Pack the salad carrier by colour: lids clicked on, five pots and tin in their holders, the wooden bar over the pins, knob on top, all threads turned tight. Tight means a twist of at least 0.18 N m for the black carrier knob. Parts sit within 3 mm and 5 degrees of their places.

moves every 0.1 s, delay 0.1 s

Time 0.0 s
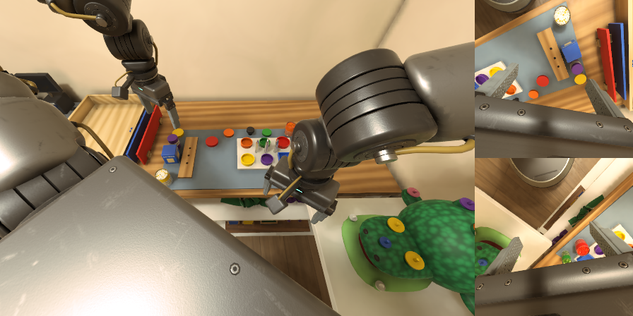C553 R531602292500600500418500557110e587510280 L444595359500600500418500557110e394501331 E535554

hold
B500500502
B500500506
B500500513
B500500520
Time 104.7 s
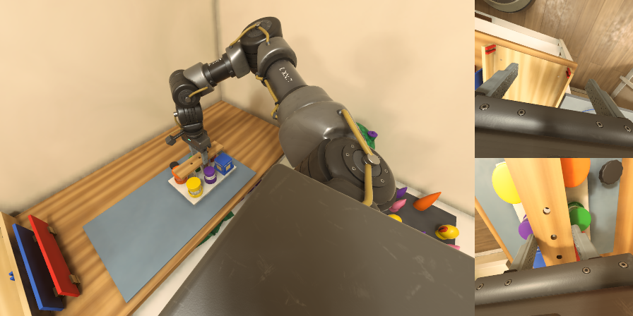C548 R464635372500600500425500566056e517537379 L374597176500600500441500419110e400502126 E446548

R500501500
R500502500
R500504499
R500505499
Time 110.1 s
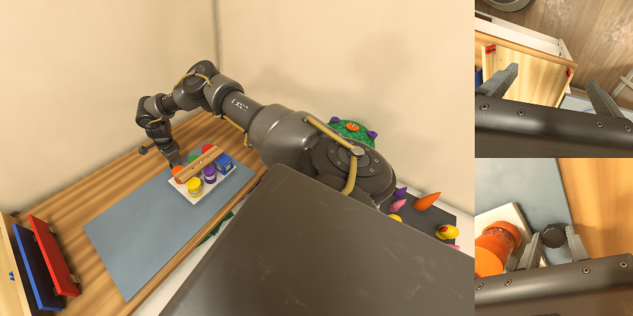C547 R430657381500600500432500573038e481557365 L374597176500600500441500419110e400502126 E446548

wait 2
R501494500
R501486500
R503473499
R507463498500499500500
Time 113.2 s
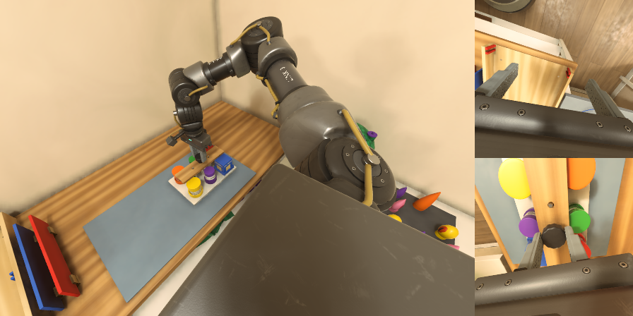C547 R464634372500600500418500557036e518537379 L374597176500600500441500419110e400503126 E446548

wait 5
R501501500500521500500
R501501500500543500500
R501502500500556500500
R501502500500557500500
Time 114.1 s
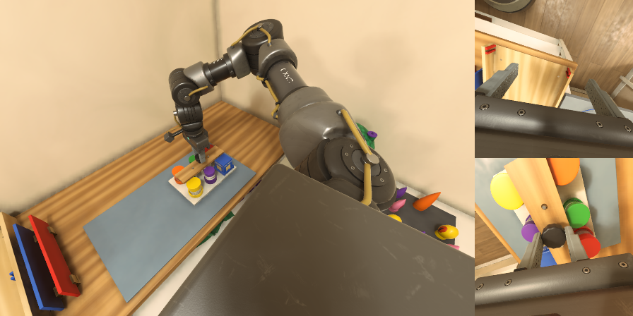C547 R464634372500600500443500582036e518538379 L374597176500600500441500419110e400503126 E446548

R501502500500557500500e501506501
R501502500500557500500
R501502499500557500500
R501502499500557500500
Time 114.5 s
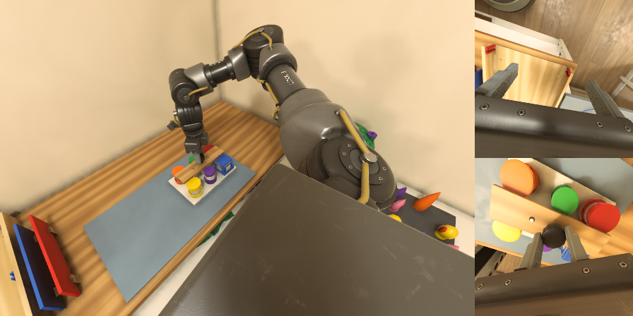C547 R464634372500600500517500599036e519541380 L374597176500600500441500419110e400503126 E446548

R501502499499557500500e502506501
R501502499499557500500e500499500
R501502499499557500500e498496499
R501502499499557500500
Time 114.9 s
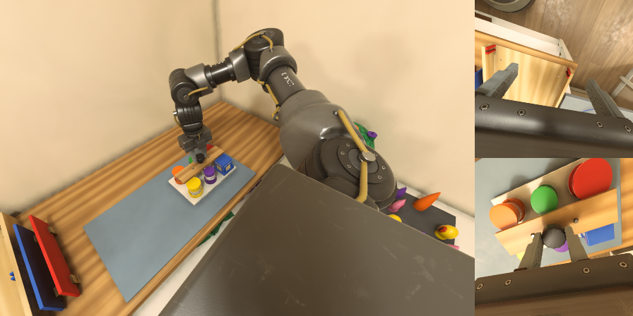C547 R464634372500600500581500559036e519543380 L374597176500600500441500419110e400503126 E446548

R501501499499557500500
R500501499499557500500e502505501
R500501499500557500500e500497500
R500501499500557500500e498495499
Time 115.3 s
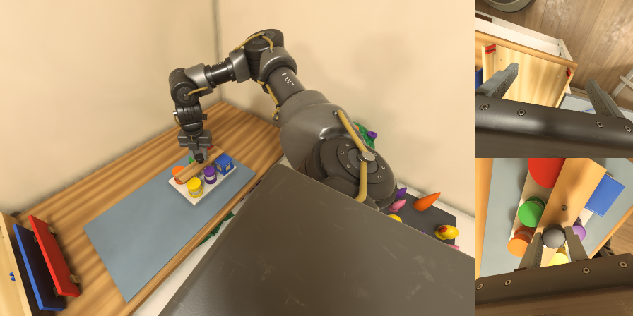C548 R464634372500600500599500486036e519543380 L374597176500600500441500419110e400503126 E446548

R500501499500557500500
R500501499500557501500
R500501499500557501500e501500500
R500501499500557501500e498497499
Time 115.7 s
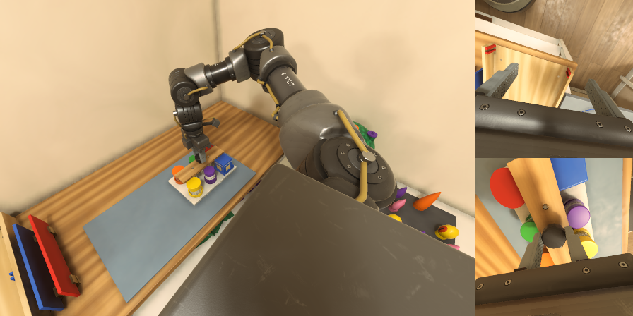C548 R464634372500600500561500421036e519543380 L374597176500600500441500419110e400502126 E446548

R500501499500557500500
R499501499500557500500
R499501499500557500500e501506501
R499501499500555500500e500496500
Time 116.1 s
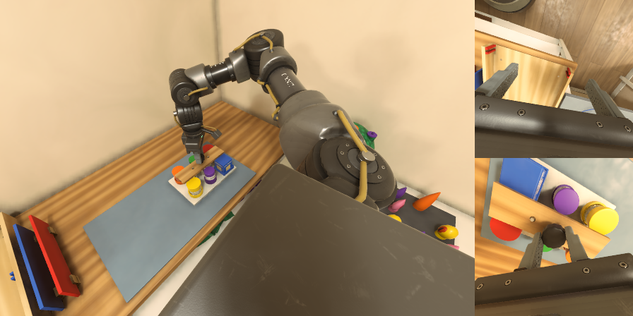C547 R464634372500600500489500401036e519543380 L373597176500600500441500419110e400503126 E446548

R500501500500546500500
R500501500500532500511e499495499
R500501500500517500500
R500501500500507500500
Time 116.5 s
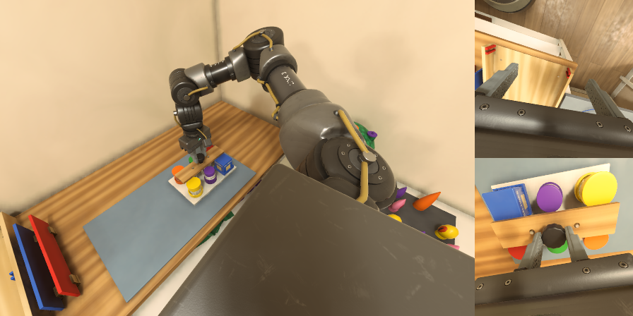C547 R464634372500600500437500422036e519542380 L374597176500600500441500419110e400502126 E446548

R499500500
R499499500500496500500
R500499500500478500500
R500500500500458500500
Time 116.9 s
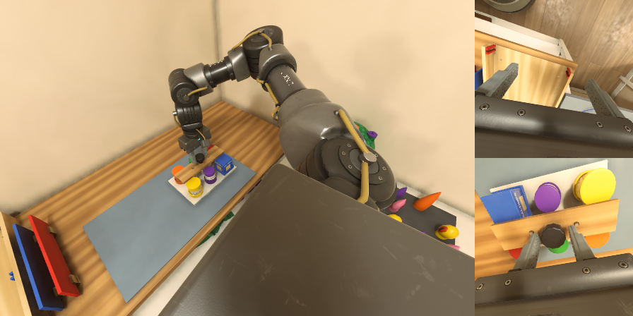C548 R464634372500600500438500421047e519541380 L374597176500600500441500419110e400502126 E446548

R500500500500446501500
R500500500500443501500e499493499
R501500500500442500500
R500500500501442500500
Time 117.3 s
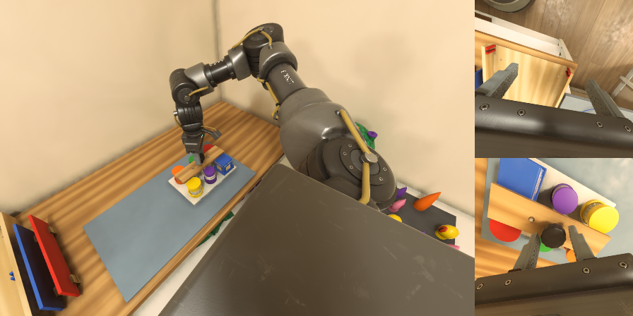C548 R464635372500600499505500400047e519540379 L373597176500600500441500419110e400503126 E446548

R500500500501442500500
R500500500500443500500e497491498
R501500500500442500500
R500499500500442500500
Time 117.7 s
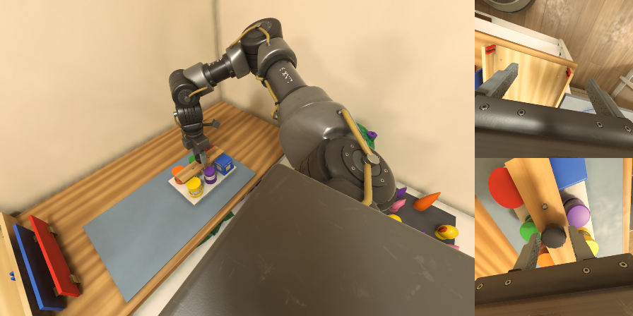C547 R464635372500600500567500426047e518538379 L374597176500600500441500419110e400503126 E446548

R501499499500442500500e500501500
R500500500500443500500
R500501500500443500500
R500500500500443500500
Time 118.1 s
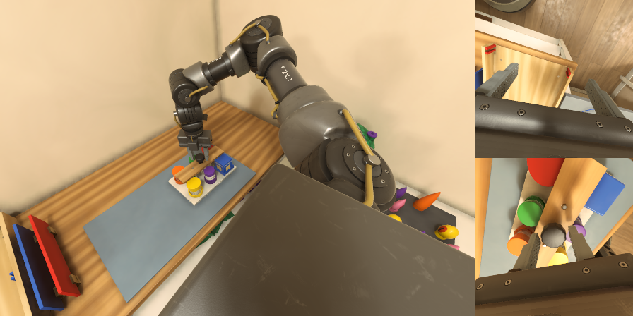C547 R464634372500600500600500495047e517537379 L374597176500600500441500419110e400503126 E446548

R500499500500443500500e502503501
R500499500500442500500
R501500500500442500500
R500500500500443501500
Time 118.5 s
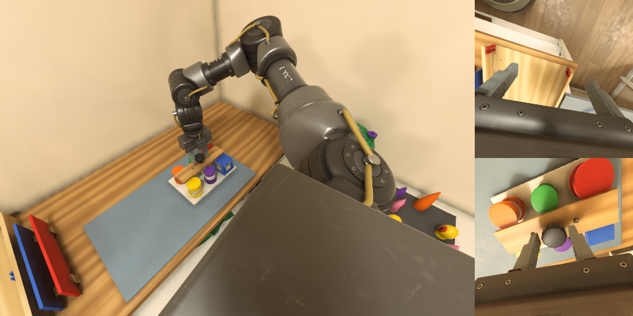C547 R464634372501600500567500574047e517537379 L374597176500600500441500419110e400503126 E446548

R501501500500443501500e503503501
R500500500500443500500
R500500500500442500500
R500500500500442500500
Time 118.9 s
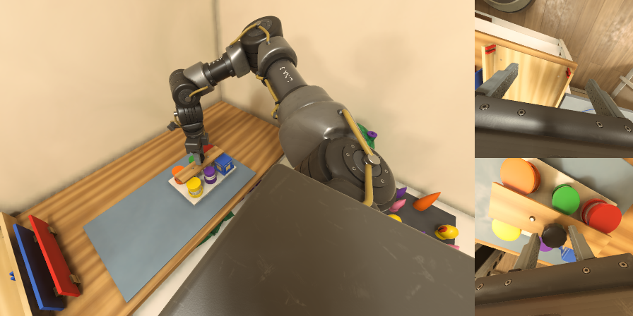C547 R464634372500600500505500600047e518537379 L374597176500600500441500419110e400503126 E446548

R500500500500442500500e502503501
R500499500501442500500
R500500501500443500500
R500500500500444500500
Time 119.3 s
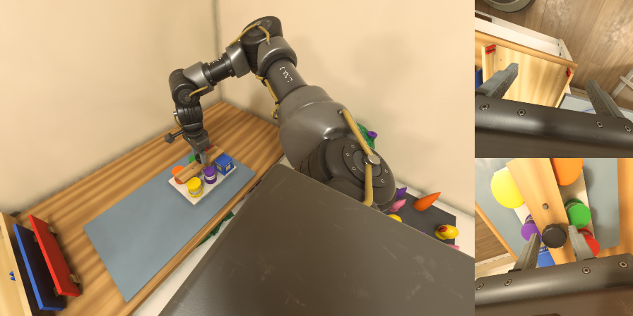C547 R464634372500600500426500567047e517537379 L374597176500600500441500419110e400503126 E446548

R500500500500454500500
R500500500500467500500e499494499
R500500500500482500500
hold
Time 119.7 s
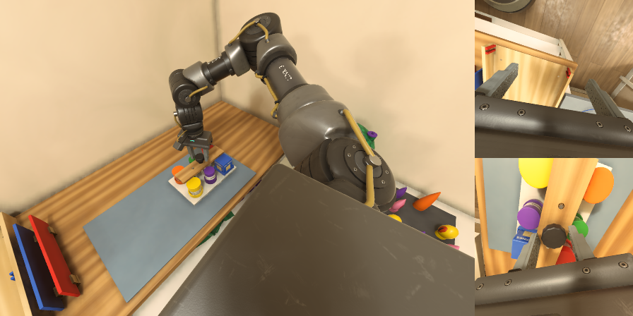C547 R464635372500600500401500517047e517536378 L374597176500600500441500419110e400503126 E446548

hold
R500500500500501500481
hold
hold
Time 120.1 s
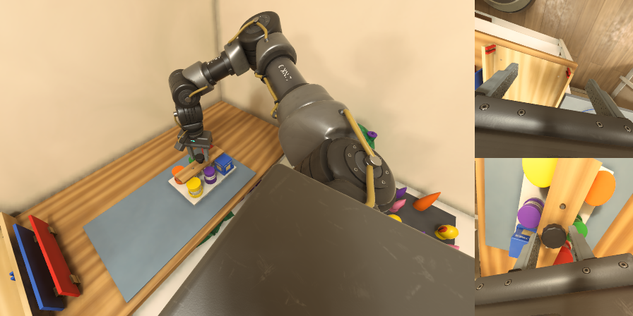C547 R464635372500600500401500515045e517535378 L374597176500600500441500419110e400503126 E446548

hold
hold
hold
R500500500500522500500
R500500500500543500500
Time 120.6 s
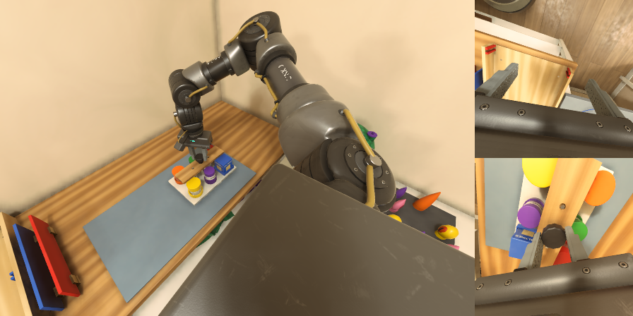C547 R464635372500600500401500516036e516535378 L374597176500600500441500419110e400503126 E446548

R500500500500556500500
R501500500500557500500e502504501
R501500500500557500500
R501500500500558500500
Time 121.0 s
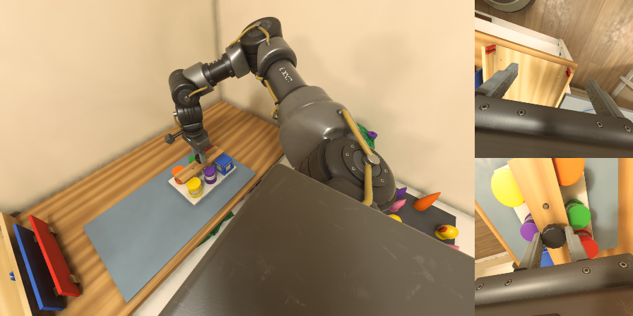C548 R464635372500600500431500572036e517537379 L374597176500600500441500419110e400503126 E446548

R501500500500558500500
R501500500500558500500
R501500500500558500500e502505501
R501500499500558500500
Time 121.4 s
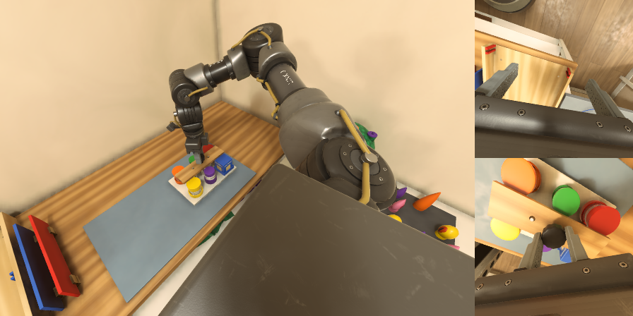C548 R464635372500600500512500599036e518540379 L374597176500600500441500419110e400503126 E446548

R501500499500557500500
R501500499500557500500
R501500499500557500500e502503501
R501500499500557500500
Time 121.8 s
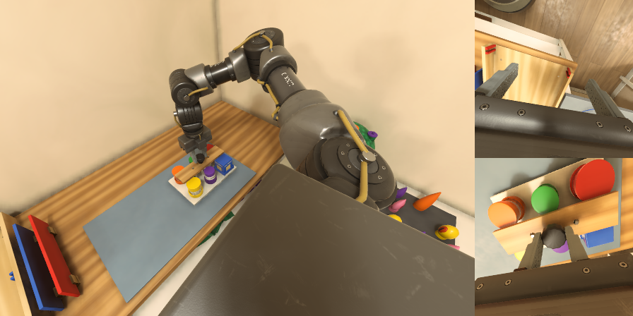C548 R464635372500600500572500569036e519542380 L374597176500600500441500419110e400502125 E446548

R500500499500558500500e500495500
R500500499499558500500
R500500499499558500500
R500500499500558500500e502504501
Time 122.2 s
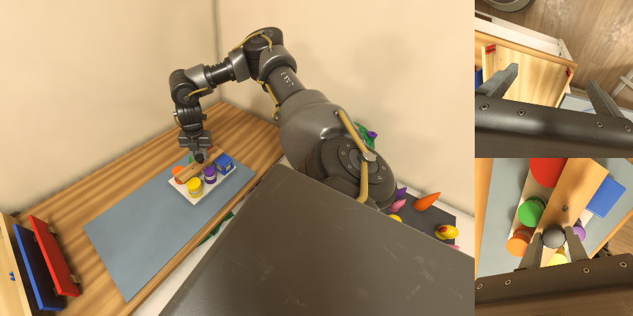C547 R464635372500600500600500498036e519542380 L374597176500600500441500419110e400503126 E446548

R500500499500558500500e500497500
R500500499500557500500e498494499
R500500499500558500500
R500500499500557501500
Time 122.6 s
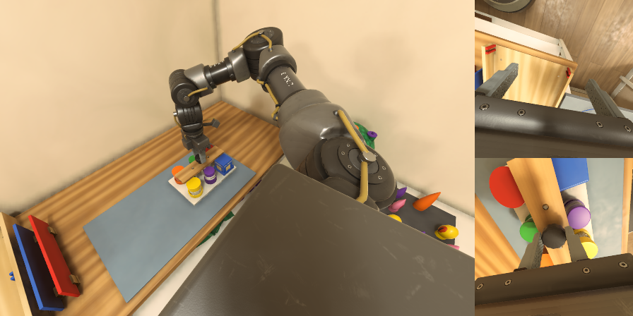C548 R464635372500600500569500428036e519542380 L373597176500600500441500419110e400503126 E446548

R500500499500558501500e503503501
R500500499500557501500e499495499
R500500500500558500500
R500499500500555500500
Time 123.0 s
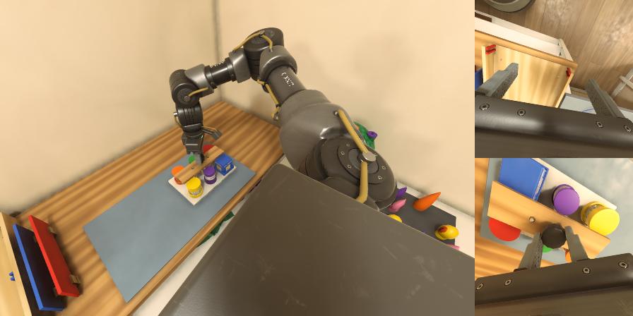C548 R464635372500600500489500401036e519542380 L373597176500600500441500419110e400502126 E446548

R500499500500546500500
R500499500500534500511e500501500
R500499500500518500500
hold
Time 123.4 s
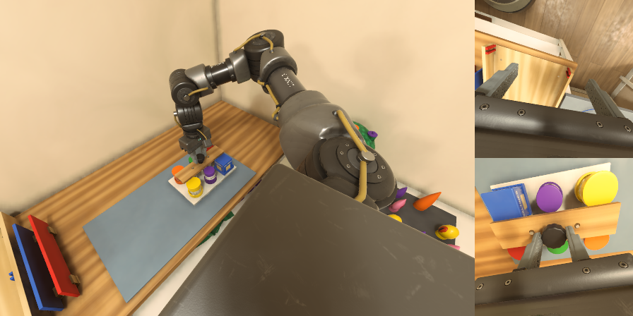C548 R464634372500600500437500422045e519543380 L374597176500600500441500419110e400502125 E446548

R500500500500501500500
R500501500500497500500
R500501500500478500500
R500500500500457500500
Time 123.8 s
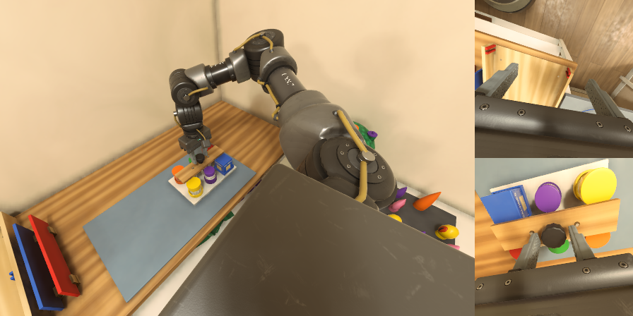C547 R464635372500600500438500422047e519543380 L374597176500600500441500419110e400502126 E446548

R500499500500445500500e498493499
R500499499500443500500
R500500499500442500500
R500500500500442500500
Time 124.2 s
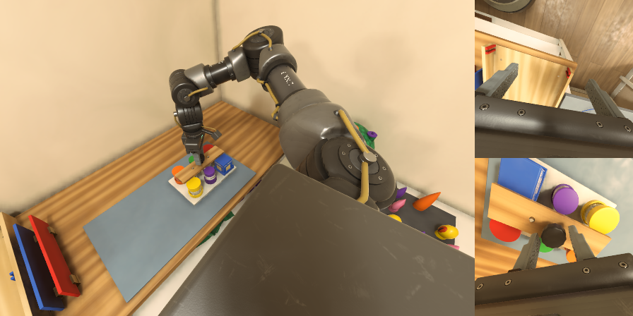C547 R464635372500600500496500400047e519541380 L373597176500600500441500419110e400503126 E446548

R500500500500443500500e499491499
R500500500500443500500
R501500500500443500500
R501500500500442500500
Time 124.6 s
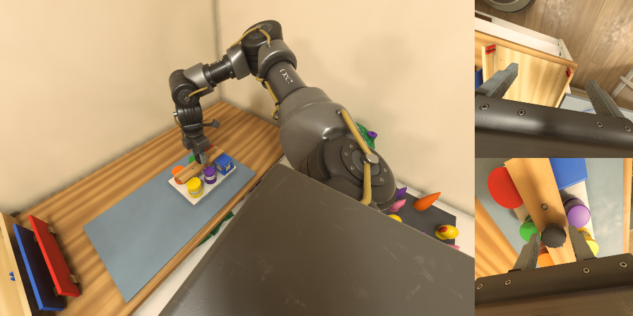C548 R464635372500600500567500426047e518539379 L374597176500600500441500419110e400503126 E446548

R500500500500443500500e499493499
R500500500500443500500
R500499500501443500500e500499500
R500500500500442500500
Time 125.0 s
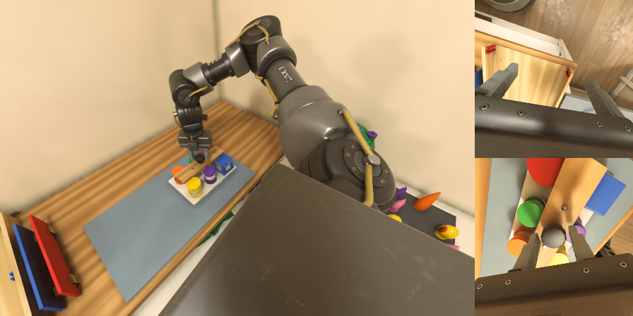C548 R464635372500600500600500505047e517537379 L374597176500600500441500419110e400503126 E446548

R500500500500443500500
R500500500500442500500
R501500500500443500500e503501501
R501500500500443500500
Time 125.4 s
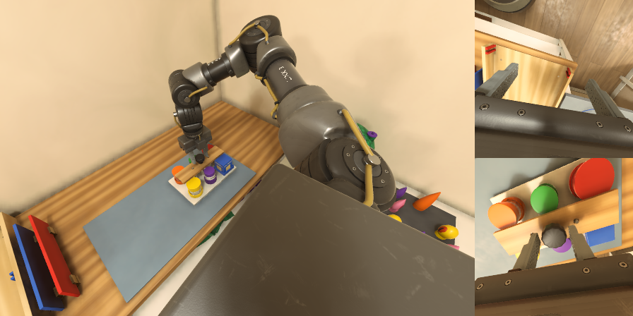C548 R464635372500600500574500567047e517537379 L374597176500600500441500419110e400503126 E446548

R500500500500443500500
R500499500500442500500
R500500500500442500500e502502501
R500500500500443500500
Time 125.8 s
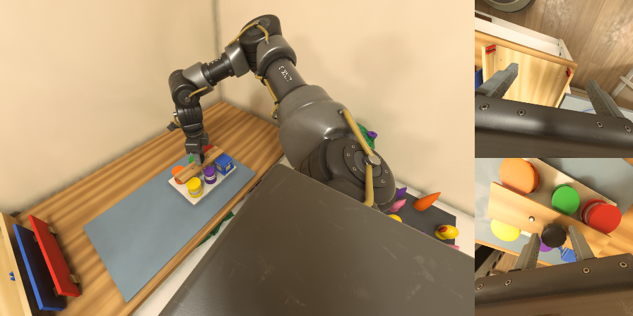C548 R464635372501600500505500600047e517536379 L374597176500600500441500419110e400503126 E446548

R500500500500442500500
R500500501500442500500
R500500500500443500500e500502500
R499500500500444500500
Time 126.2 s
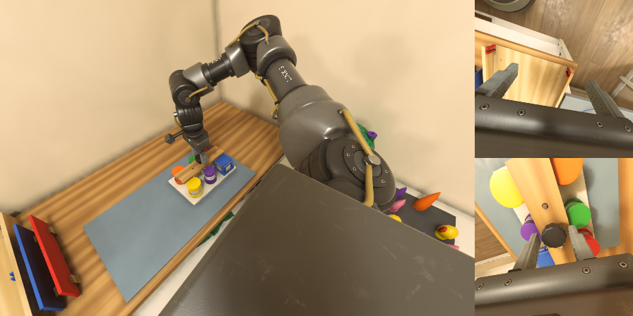C547 R464635372500600500426500568047e517537379 L374597176500600500441500419110e400503126 E446548

R500500500500454500500
R500500500500468500500
R500500500500483500500
hold
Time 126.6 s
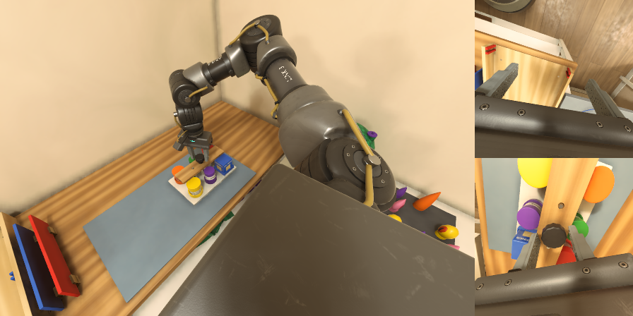C547 R464635372500600500402500521047e517536379 L374597176500600500441500419110e400502126 E446548

R500499500500499500500
R500500500500500500481
hold
hold
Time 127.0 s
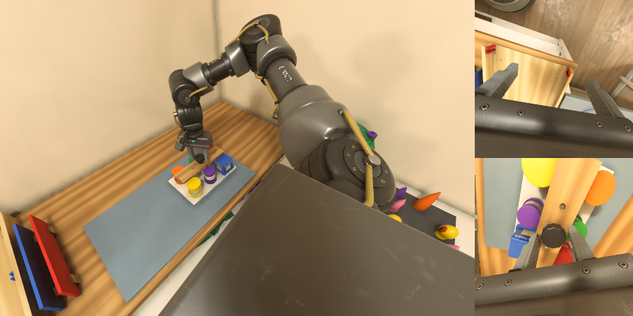C547 R464635372500600500401500514039e517536379 L374597176500600500441500419110e400502126 E446548

R500500500
hold
R500500500500500500491
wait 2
R500500500500522500500
R500500500500544500500
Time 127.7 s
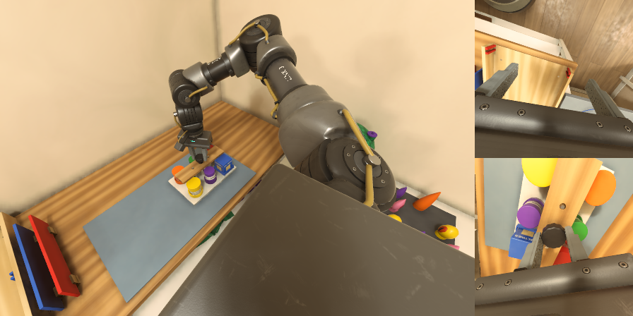C547 R464635372500600500401500516036e517536379 L374597176500600500441500419110e400503126 E446548

R500500500500557500500
R500500500500557501500
R500500500500558501500e503504501
R500500500500558500500
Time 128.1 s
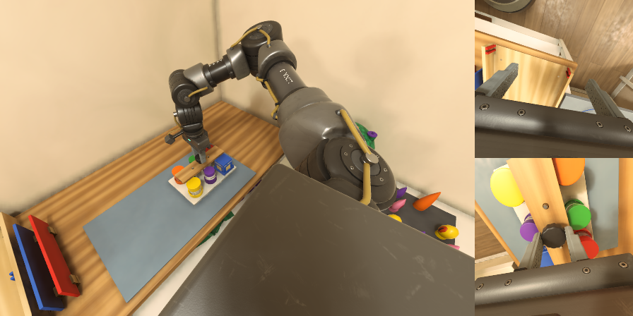C548 R464635372500600500431500572036e518539379 L374597176500600500441500419110e400502126 E446548

R500500500500558500500
R500500500500555500500
R500500500500543501500
R500500500500530501500
